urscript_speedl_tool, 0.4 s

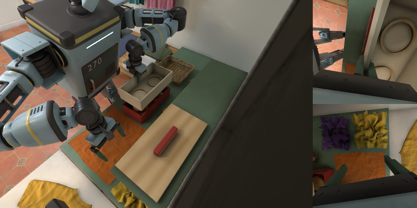R -167 611 273, 27 95 -14, -46 0 -89, 110. L -106 643 711, -1 100 -1, 81 0 -59, 8. Base. Camera 817, 1 78 63, 100 -1 0

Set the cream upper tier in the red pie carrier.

speedl(in_tool([0.000, 0.000, 0.000, 0.00, 0.00, 0.00]), a=5) # right
rq_move(0) # right
speedl(in_tool([-0.001, -0.003, 0.083, 0.00, 0.00, 0.00]), a=5) # left
rq_move(255) # left
set_base([0.000, 0.000, 0.000])
